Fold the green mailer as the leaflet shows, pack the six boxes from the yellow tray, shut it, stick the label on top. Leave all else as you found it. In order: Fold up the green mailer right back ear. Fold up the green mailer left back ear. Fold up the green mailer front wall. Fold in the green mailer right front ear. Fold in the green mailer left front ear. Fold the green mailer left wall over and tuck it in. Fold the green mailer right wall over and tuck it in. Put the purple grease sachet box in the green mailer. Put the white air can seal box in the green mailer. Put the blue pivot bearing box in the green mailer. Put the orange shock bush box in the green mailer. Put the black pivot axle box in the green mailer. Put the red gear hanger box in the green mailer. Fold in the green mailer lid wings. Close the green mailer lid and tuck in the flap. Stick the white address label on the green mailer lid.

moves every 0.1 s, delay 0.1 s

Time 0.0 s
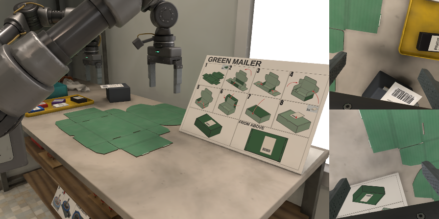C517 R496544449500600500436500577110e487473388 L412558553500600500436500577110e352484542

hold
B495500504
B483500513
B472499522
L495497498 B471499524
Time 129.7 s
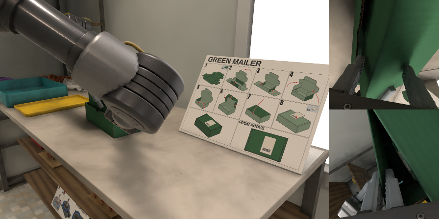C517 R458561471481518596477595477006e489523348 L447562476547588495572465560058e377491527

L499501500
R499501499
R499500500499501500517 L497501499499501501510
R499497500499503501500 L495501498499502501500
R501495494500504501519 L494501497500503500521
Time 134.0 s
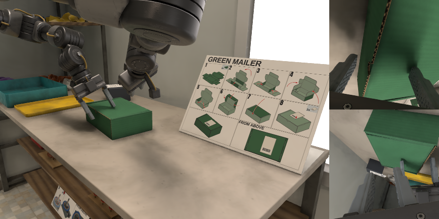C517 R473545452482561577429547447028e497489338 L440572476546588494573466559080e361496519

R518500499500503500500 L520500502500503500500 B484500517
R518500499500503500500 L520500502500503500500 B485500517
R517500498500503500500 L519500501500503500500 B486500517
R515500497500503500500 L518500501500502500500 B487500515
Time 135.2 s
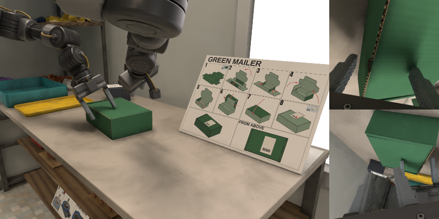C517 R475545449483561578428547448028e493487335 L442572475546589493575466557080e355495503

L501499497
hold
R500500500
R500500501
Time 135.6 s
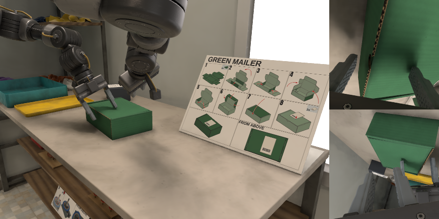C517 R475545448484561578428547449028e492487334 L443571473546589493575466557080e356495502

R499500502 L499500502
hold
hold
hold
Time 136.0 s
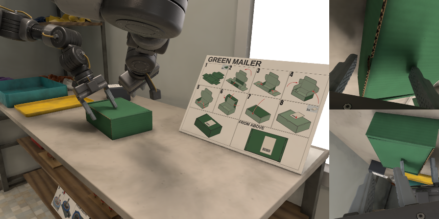C517 R475545449484561578428547449028e493487334 L443571474546589493575466557080e356495503

hold
R500499500e500502499 L500499500e500501501
Re501504499 Le500503502
Re501507499 Le500504503
Re501508499 Le500505503
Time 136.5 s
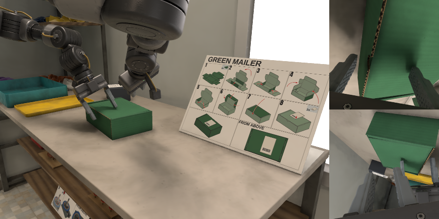C517 R475545449484561578428547449028e493489334 L443571474546589493575466557080e356496503

Re501510499 Le501506503
Re501511499 Le501507503
Re501512499 Le501508503
Re501512499 Le501507502
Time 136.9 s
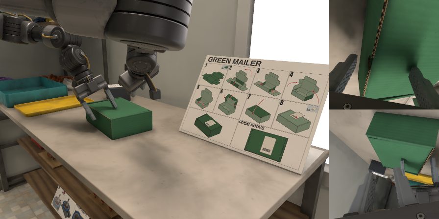C517 R475545449484561578428547449028e493493333 L443571474546589493575466557080e356499505

Re501512499 Le501507502
Re501510500 Le501505501
R500501500e500509500 Le500506501
Re500506500 L500500500e500504501
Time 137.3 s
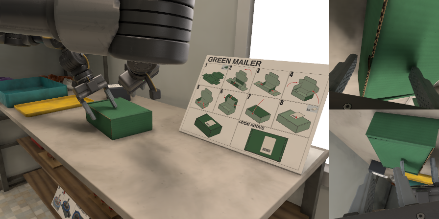C517 R475544449484561578428547449028e493497333 L443571474546589493575466557080e356501505

Le500502501
hold
hold
hold
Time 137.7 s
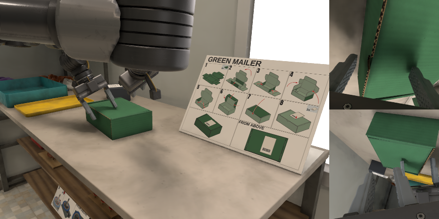C517 R475545449484561578428547449028e493498333 L443571474546589493575466557080e356501506

hold
R500501500498497498497 L497482507501500499500
R502501499497493495494 L494466517503500498492
R502501499497491494500 L488469533506500494500
R502501499496491494497 L482486545508501492492
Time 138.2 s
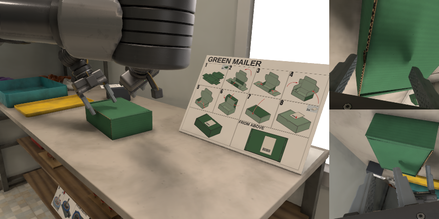C517 R476545448482563575433548444022e494497334 L441563478548588495574463556072e352496510

R502502500496491494500 L479497554509501490500
R503501501496491494497 L479499556509500490494
R503502500496491494500 L479499555510500490500
R503501499496492494497 L479498553510501491494
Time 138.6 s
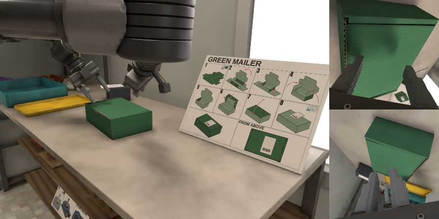C517 R477546448478569569445550433017e495496338 L433561500559580505568446550060e333499519

R503501498496492494500 L479498553510501491500e453506514
R503501499496491494500 L479498554510500490494
R503502499496491494500 L478498555510500490500
R503502499496491494495 L478499554510500490494
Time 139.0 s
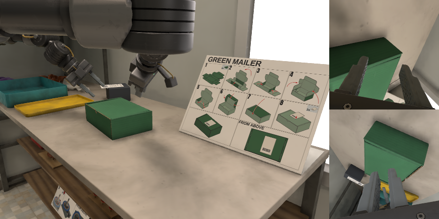C517 R478546448476574563458550424014e495493343 L425560521569570516560431541048e314502524

R504501499497492494500 L479498554510500490500
R504501499496491494500 L479498553510500490494
R503502499496491494500 L479497553509501490500e469507500
R503501499496491494500 L478497554510501490494e473507499
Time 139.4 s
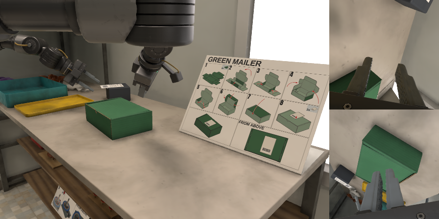C517 R480547447475579556472549417007e496491348 L417559543578558524550419530036e299507525

R503502499496492494500 L478498553510500490500
R504501499496492494492 L478498553510500490494
R504501499496491494500 L478497553510500490500
R504501499497492494500 L479497550509500491500
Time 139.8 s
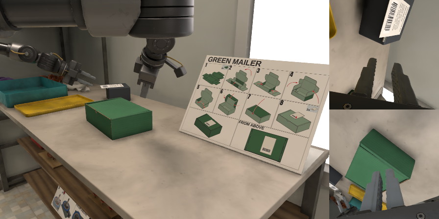C517 R481547447476585547488546412000e496488353 L407558568586541531537409517024e292511524

R502501500498495496500 L487498531506500494500
L495499512
hold
hold
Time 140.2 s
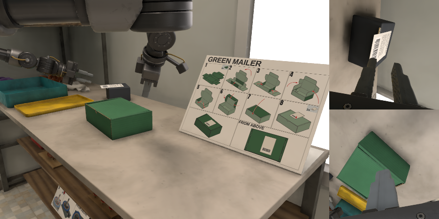C517 R482548447477587544494544411000e496487355 L404558576588535532533406512024e291513523

hold
R500499500 L500500500
hold
hold
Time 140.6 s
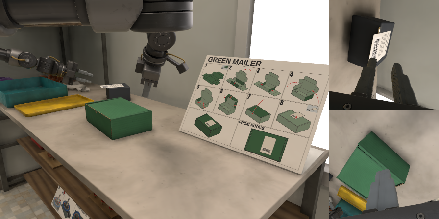C517 R482548447477587545494544411000e496487355 L404558576588535533533406512024e291513523

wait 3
R500500499
R501500499
hold
hold
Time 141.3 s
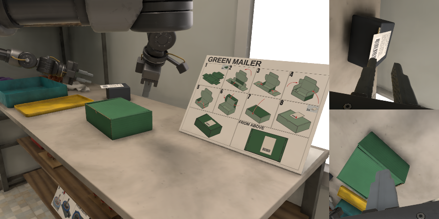C517 R482548447477586545494544411000e496487354 L404558576588535533533406512024e291513523

hold
L508512501
L516524503500501499500
L521528503
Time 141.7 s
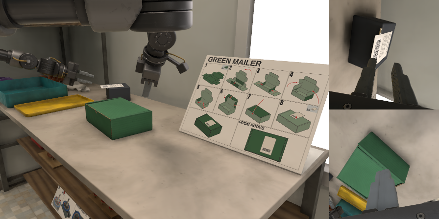C517 R482547447477587545494544411000e496487354 L407562576588534532532406512024e295516523

L521522505
L521513506
L518505506500500500495
L511497505
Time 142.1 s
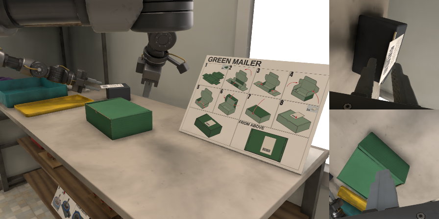C517 R482548447477587545494544411000e496487354 L415568579589534531532406512024e307521521

L505494502
L501495500500500500495
R499500500
L499500500500500500496
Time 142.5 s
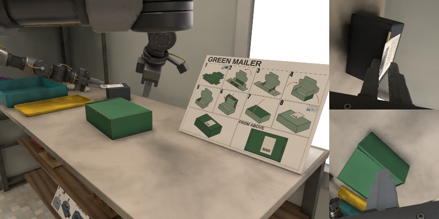C517 R482548447477586545494544411000e496487354 L417567579589534531532406512014e308520521

hold
L500500500500500500497
hold
L500499500500500500497
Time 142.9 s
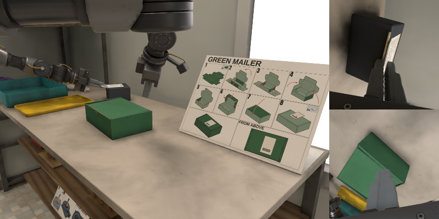C517 R482548447477586545494544411000e496487354 L417567579589534531532406512005e308520521

hold
L499501500
L499493500
L498483499
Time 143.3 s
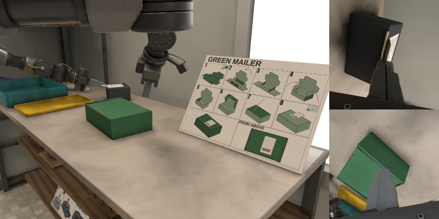C517 R482548447477586545494544411000e496487354 L417566579589534531532406512000e308520521

L496471499
L493466497e485477508
L492463497
L492465497
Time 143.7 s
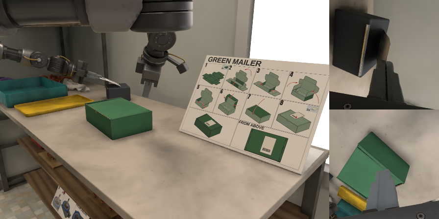C517 R482548447477586545494544411000e496487354 L415553578589534532532406511000e302511524

L494477498500500500500
hold
hold
L501499500
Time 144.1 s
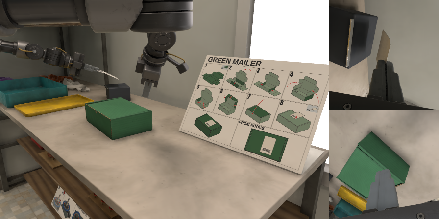C517 R482548447477586545494544411000e496487354 L413547578589534532532406512000e298508525

hold
hold
hold
hold
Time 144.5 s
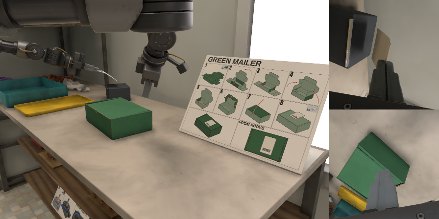C517 R482548447477586545494544411000e496487354 L413547578589534532532406511000e299508525

hold
R493507519499495497500 L508500480500498500500
R487514539497491493500e496497550 L515500460500497500500
R483518551496488491500e490496566 L519501448500496500500
